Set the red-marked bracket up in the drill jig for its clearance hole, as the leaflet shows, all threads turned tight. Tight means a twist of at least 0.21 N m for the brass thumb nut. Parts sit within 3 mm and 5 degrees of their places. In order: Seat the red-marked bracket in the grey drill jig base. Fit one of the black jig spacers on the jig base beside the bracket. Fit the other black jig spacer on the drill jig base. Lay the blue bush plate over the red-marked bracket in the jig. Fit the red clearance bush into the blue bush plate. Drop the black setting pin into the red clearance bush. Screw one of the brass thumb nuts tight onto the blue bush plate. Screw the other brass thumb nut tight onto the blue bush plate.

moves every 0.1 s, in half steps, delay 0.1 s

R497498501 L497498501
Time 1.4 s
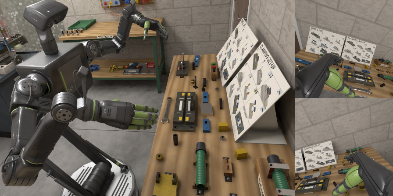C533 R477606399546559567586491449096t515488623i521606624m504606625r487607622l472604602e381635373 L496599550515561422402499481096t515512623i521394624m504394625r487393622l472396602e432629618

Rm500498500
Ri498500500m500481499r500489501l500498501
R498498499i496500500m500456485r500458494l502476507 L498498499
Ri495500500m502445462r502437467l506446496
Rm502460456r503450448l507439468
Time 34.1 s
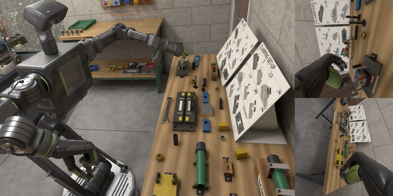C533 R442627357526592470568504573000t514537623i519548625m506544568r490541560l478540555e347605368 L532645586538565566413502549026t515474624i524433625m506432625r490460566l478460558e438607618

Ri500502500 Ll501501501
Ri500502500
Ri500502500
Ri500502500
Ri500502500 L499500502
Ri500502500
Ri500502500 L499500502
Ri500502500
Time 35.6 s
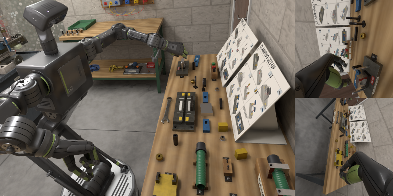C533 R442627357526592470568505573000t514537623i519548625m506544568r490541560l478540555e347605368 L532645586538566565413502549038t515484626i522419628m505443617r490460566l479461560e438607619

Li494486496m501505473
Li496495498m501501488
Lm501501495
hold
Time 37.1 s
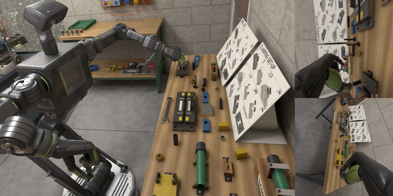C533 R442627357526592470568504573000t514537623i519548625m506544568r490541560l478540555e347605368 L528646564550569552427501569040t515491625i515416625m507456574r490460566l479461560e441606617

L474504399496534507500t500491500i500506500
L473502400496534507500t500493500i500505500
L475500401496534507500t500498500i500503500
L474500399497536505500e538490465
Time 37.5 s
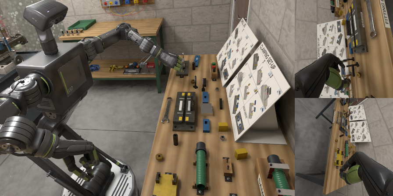C533 R442627357526592470568505573000t514537623i519548625m506544568r490541560l478540555e347605367 L522647538559573533450501587022t515479625i515427626m507456574r490460566l479461560e450605610

Re499498502 L474502399497536505500t501492498i501510498m500500498r500500499l500500499
L475502401497534508500t500494499i500505499m500500499
L476502400497534508500t500499500i500499500m500500501r500501500l500500501
L476502400498534506500t499504501i499495501r500500501l500500501
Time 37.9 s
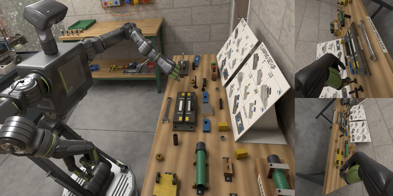C533 R442627356526592470568504573000t514537623i519548625m506544568r490541560l478540555e347605368 L517648515562577516475501597013t515473624i516434624m507456573r490460565l479461559e460603601

L476500400498534506500
L476500400498536506500t500502500
L476502400498536506500
L476502400500534507500
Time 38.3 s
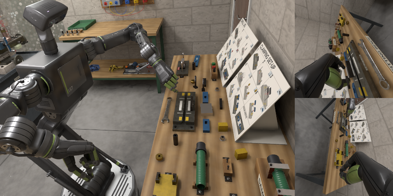C533 R442627356526592470568505573000t514537623i519548625m506544568r490541560l478540555e347605368 L513649494561579501497501600019t515477625i515430625m507456575r490460566l478461560e467602591

L477500401500534507500e534484424
L477500401501536506500
Ri500501500 L476500400501536506500
L476500400501534506500
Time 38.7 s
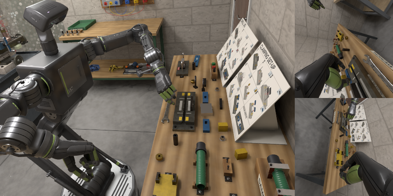C533 R442627356526592470568505573000t514537623i519548625m506544568r490541560l478540555e347606367 L508650471555582487523500597020t515478624i515430625m507456575r490460566l478461560e475600574

L477502401501534506500
L477502401501534506500
L480504405501534506500
L484516417502528504500e499528405
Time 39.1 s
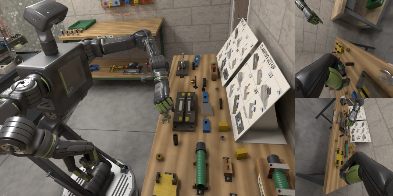C533 R442627356526592470568504573000t514537623i519548625m506544568r490541560l478540555e347606367 L504650448546585475547500588020t515478624i515430625m507456575r490460566l478461560e479603553

L489526434501522503500
L496524465500512500500
L502520489
L503510499
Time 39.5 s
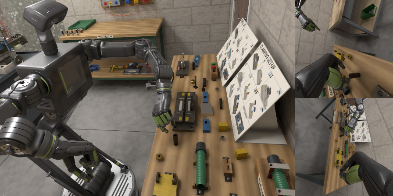C533 R442627356526592470568504573000t514537623i519548625m506544568r490541560l478540555e347605368 L502656432540587469561500579020t515478624i515430625m507456575r490460566l478461560e479610537

L501504503
L499500502500502500500
hold
hold
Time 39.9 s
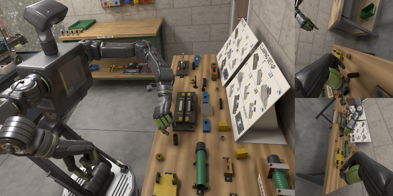C533 R442627356526592470568504573000t514537623i519548625m506544568r490541560l478540555e347605368 L502657432540586469562500579020t515478624i515430625m507456575r490460566l478461560e479611536

hold
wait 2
L500496504
hold
L500496504
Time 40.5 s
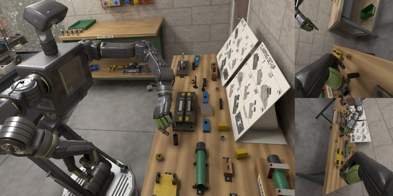C533 R442627356526592470568504573000t514537623i519548625m506544568r490541560l478540555e347605368 L502657432540586469562500579020t515478624i515430625m507456575r490460566l478461560e479611536

hold
hold
hold
L506508499498498499500
L512520496
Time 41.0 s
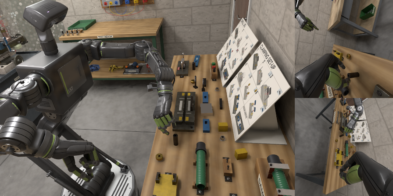C533 R442627356526592470568504573000t514537623i519548625m506544568r490541560l478540555e347605368 L502657432540586469562500579020t515478624i515430625m507456575r490460566l478461560e479611537

L513526494
L511522493t500495500i500505500
L507520493
L506516494t500495500i500505500
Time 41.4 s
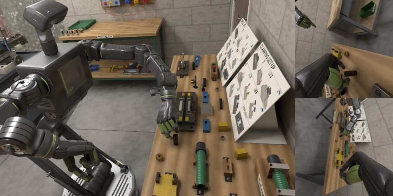C533 R442627356526592470568504573000t514537623i519548625m506544568r490541560l478540555e347605368 L505663430540586469561500579015t515474624i515433625m507456575r490460566l478461560e478615533

L503510499t500496500i500505500
L501502503t500496500i500505500
Ri500502500 Lt500496500i500505500
Lt500496500i501505500
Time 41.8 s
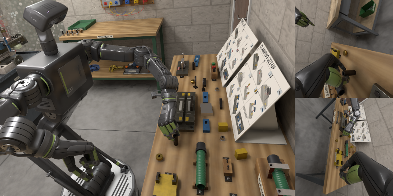C533 R442627356526592470568504573000t514537623i519548625m506544568r490541560l478540555e347605368 L506665430540586469561500579009t515470624i515438626m507456575r490460566l478461560e477617532

L499498502t500497499i501504499m500500499r500500499
Lt501491497i502510496m500500497r500500497l501500498
Lt501484495i502515494l501500497
Lt502483494i502515494m500500497r500500497
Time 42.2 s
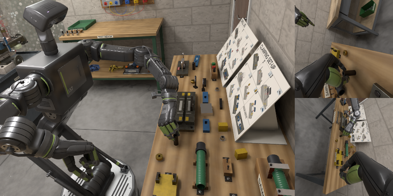C533 R442627356526592470568504573000t514537623i519548625m506544568r490541560l478540555e347605368 L506665430540586469561500579007t515470624i516440625m507456573r490460565l479461559e477617532

Lt502483495m500500497r500500497l501500497
Lm500500497r500500497
L498494503i503515495m500500497r500500497l501500498
L498474503m500500497r500500497l500500498
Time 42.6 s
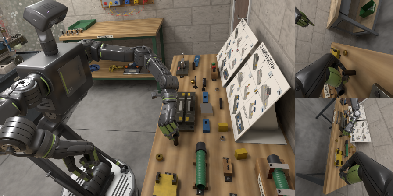C533 R442627356526592470568504573000t514537623i519548625m506544568r490541560l478540555e347605368 L506665430540586469561500579006t515469624i516440625m507456569r490460561l479461555e477617532

L501448503e503466499
L500420507i502516494m500500497r500499497l500500498
L499404516500498500500
L505412541500492500500m500500497l500499498
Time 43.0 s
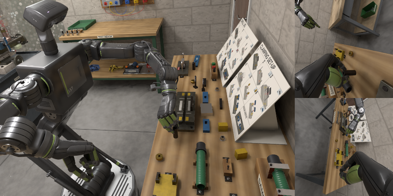C533 R442627356526592470568504573000t514537623i519548625m506544568r490541560l478540555e347605368 L506652430540586469561500579006t515468624i517440625m507456566r490460558l479461553e478610533

L512432571500488500500
L515462592500484500500m500499498r499499499l500499499e507472587
L516484602500482500500e501480595
L517496605500482500500e495488598
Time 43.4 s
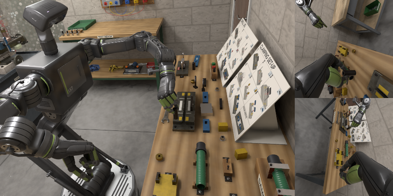C533 R442627356526592470568504573000t514537623i519548625m506544568r490541560l478540555e347605368 L509641446543586473553500585006t515468624i516440625m507455563r490459557l479460551e479602547

L517498605500482500500r500498499l500499500e489492592
L516496602500482500500e483494591
L515496604502482501500e478498588
L517494605500482500500e473498585
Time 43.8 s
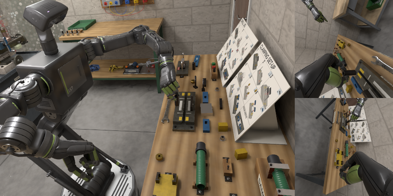C533 R442627356526592470568504573000t514537623i519548625m506544568r490541560l478540555e347605368 L513640469547586479541500591006t515468624i516440625m507455563r490457556l478459551e477600568

L517498605500482500500e469500580
L518496603502482501500e466498573
L517494605502482501500
L516496602500482500500
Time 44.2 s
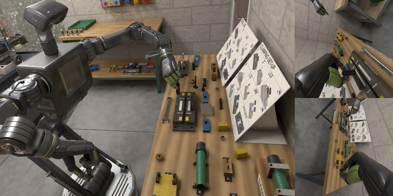C533 R442627356526592470568504573000t514537623i519548625m506544568r490541560l478540555e347606367 L517640495549586487526500597006t515468624i516440625m507455563r490457556l478459551e467600591

L518494603500482500500
L518496603500482500500
L518496603500482500500
L516496602500482500500e452502550
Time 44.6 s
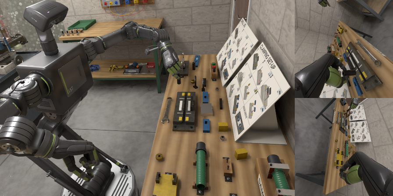C533 R442627356526592470568504573000t514537623i519548625m506544568r490541560l478540555e347606367 L520639515551586493514500599006t515468624i516440625m507455563r490457556l478459551e460602601

L516496602500482500500e453502544
L518496603500482500500e454504539
L516496602502482501500t503484495
L516494602500482500500
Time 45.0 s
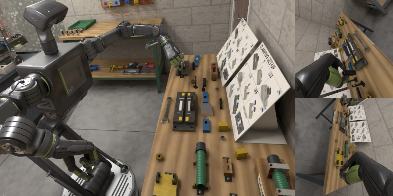C533 R442627357526592470568505573000t514537623i519548625m506544568r490541560l478540555e347605367 L524639538551586499500500600006t515468624i516440625m507455563r490457556l478459551e448603612

L518496603500482500500
L516496602500482500500
L518496603500482500500
L517494601500482500500
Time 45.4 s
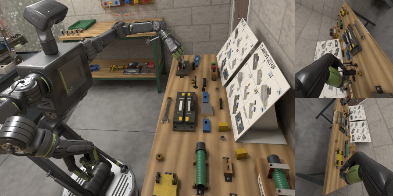C533 R442627357526592470568505573000t514537623i519548625m506544568r490541560l478540555e347605367 L527639561551586506487501599006t516469624i516440625m507455563r490457556l478459551e439605618

L518496599502482501500
L516500588502484501500
L511502573501486498500
L507504549501490498500
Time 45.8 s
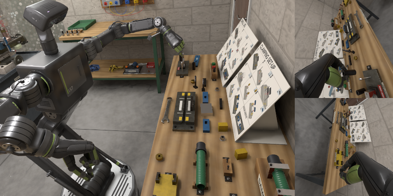C533 R442627357526592470568505573000t514537623i519548625m506544568r490541560l478540555e347605367 L531639581549586513475500597006t516469624i516440625m507455563r490457556l478459551e434605621

L502506523
L500506507
hold
L498500499
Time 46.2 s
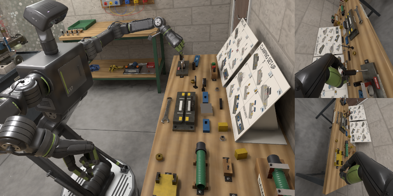C533 R442627357526592470568505573000t514537623i519548625m506544568r490541560l478540555e347605367 L532640586549586514472500596006t516469624i516440625m507455563r490457556l478459551e432606621

hold
hold
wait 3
L498498496
hold
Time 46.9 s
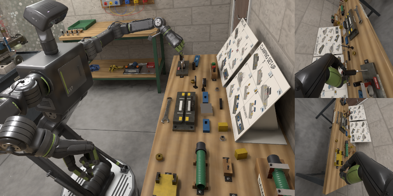C533 R442627357526592470568505573000t514537623i519548625m506544568r490541560l478540555e347605367 L532641586549586515472500596006t516469624i516440625m507455563r490457556l478459551e432606621

hold
hold
L500502496
L502510494499500497500
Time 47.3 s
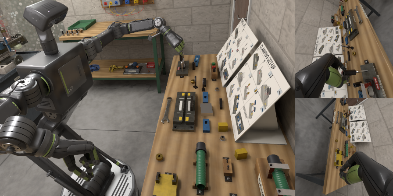C533 R442627357526592470568505573000t514537623i519548625m506544568r490541560l478540555e347605367 L532641586549586515472500596006t516469624i516440625m507455563r490457556l478459551e432606621

L500512496
L500514500
L499522502
L499538502
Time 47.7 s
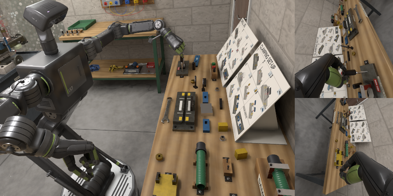C533 R442627357526592470568504573000t514537623i519548625m506544568r490541560l478540555e347605367 L532643585551585514472501596006t516468624i516440625m507455563r490457556l478459551e432606621

L498552503
L500560504
L501560506
L500552500
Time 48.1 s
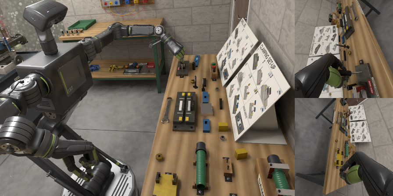C533 R442627357526592470568504573000t514537623i519548625m506544568r490541560l478540555e347605367 L532653585550585515471501596007t515469624i516440625m507455563r490457556l478459551e432607621

L497534498
L497518498
L497508498
Rt501504499
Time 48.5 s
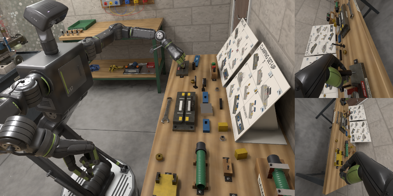C533 R442627357526592470568505573000t514537623i519548625m506544568r490541560l478540555e347605368 L533661585550585515471500596007t517469624i516440625m507455563r490457556l478459551e433607621

hold
L497498498
Ri499501500
Lt501483494i502514495
L497498498
L498504499
Ri500501500 L498510499
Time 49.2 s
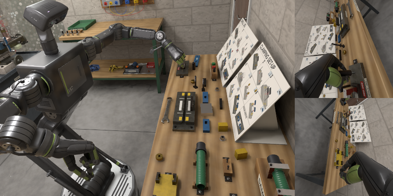C533 R442627357526592470568505573000t514538623i518549625m506544568r490541560l478540555e347605367 L532661585550585514471500596007t516469624i516440625m507455563r490457556l478459551e433607621

L499512497
Rt500503499 L499512497
L498510499
L498508499
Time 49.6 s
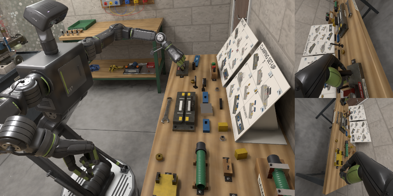C533 R442627357526592470568505573000t514538623i518549625m506544568r490541560l478540555e347605367 L533664585550585514472500596007t516469624i516440625m507455563r490457556l478459551e433608621

Rt501503499 L498504499
L498504499
hold
hold
L498504499500498500500t500491498i501507498
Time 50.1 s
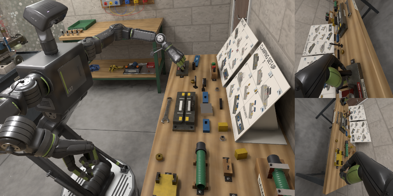C533 R442627357526592470568504573000t514537623i518548625m506544568r490541560l478540555e347605367 L533665585550585514471501596007t516470624i516441625m507455563r490457555l478459551e434608621

Lt500499500i500500501
Ri500502500 Lt500502500i500498500
Lt500503500i500496500
L499500502t500505499i500493499m500500502r500501502l500500502
